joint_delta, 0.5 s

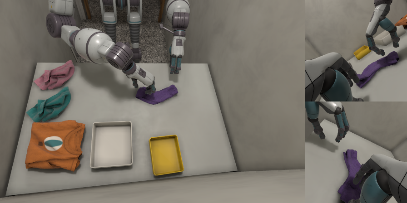R joints 39 16 -39 101 44 -79 -22, 598 63 66, -1 -4 -100, 39 92 -4, 41, tips 21 27 153, 30 89 154, 6 89 155. L joints -12 19 2 133 13 -49 7, 488 250 73, 37 -4 -93, -92 10 -37, 42, tips 21 -27 153, 30 -89 155, 6 -89 155. Torso joints 549. Base. Camera 1018 -44 822, -40 18 -90, 15 98 13

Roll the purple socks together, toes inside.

R430528539513541617440501t500500500 L500500500500499499500501t500500500 B500500500
